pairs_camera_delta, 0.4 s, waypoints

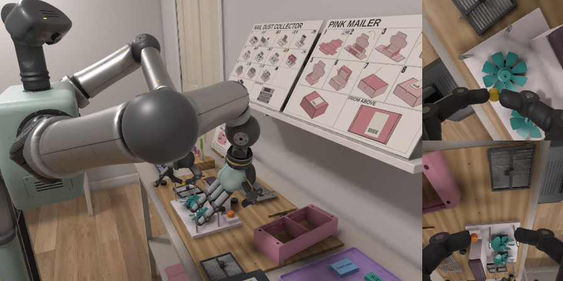R 57 175 841, -5 84 54, -93 16 -34, 46, tips 0 -32 129, 23 100 132, 0 31 131, -23 100 131. L -93 147 1120, 5 83 55, 98 8 -20, 10, tips 0 16 129, 23 -89 139, 0 -11 131, -23 -90 139. Base. Camera 614, -4 -95 -32

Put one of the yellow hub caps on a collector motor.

R: position x=+0 y=+0 z=+1 grip=+1 thumb thumb_x=+0 thumb_y=+0 thumb_z=+0 index index_x=+0 index_y=+4 index_z=-4 middle middle_x=+0 middle_y=+0 middle_z=+0 ring ring_x=+0 ring_y=+3 ring_z=-3 | L: position x=+48 y=+30 z=-72 rotation rx=-1.1 ry=-15.8 rz=-5.5 grip=-10 thumb thumb_x=+0 thumb_y=-3 thumb_z=-1 index index_x=+0 index_y=+5 index_z=+3 middle middle_x=+0 middle_y=+6 middle_z=-3 ring ring_x=+0 ring_y=+4 ring_z=+3 | base forward=+0 left=+0 turn_left=+0.0
